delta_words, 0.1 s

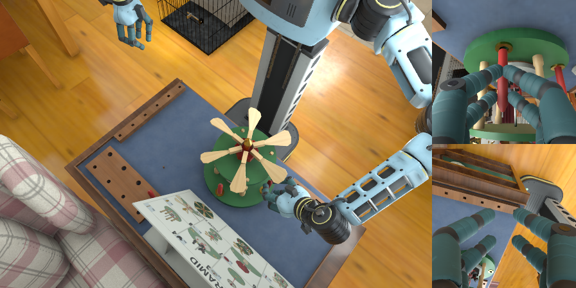R -212 642 653, 11 99 -5, 44 0 90, 19, tips 19 -17 131, 19 18 131, -19 17 131, -19 -18 131. L 178 783 238, -35 75 56, -85 0 -53, 0, tips 18 5 130, 19 -8 131, -19 -15 131, -19 12 131. Base. Camera 884, 2 90 44, 100 -3 0

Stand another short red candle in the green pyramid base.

R right 0 tipaway 0 open 1t500500500i500500500m500500500r500500500 L left 2 down 2 away 2t500498499i500503499m500504498r500496499 B500500500
